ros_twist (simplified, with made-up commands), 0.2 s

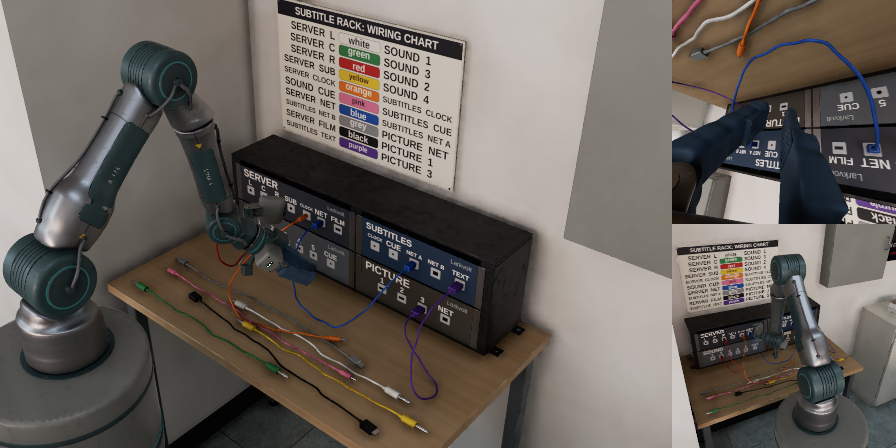R 539 -241 149, 52 -54 -66, 80 58 15, 20. Base. Camera -738 -980 1170, 76 40 -52, 46 -89 -1

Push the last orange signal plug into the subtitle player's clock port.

twist: {linear: {x: -0.064, y: -0.124, z: -0.081}, angular: {x: 0.10, y: 0.07, z: -0.65}}
gripper: {position: 0.020}
cmd_vel: {linear: {x: 0.000, y: 0.000}, angular: {z: 0.00}}
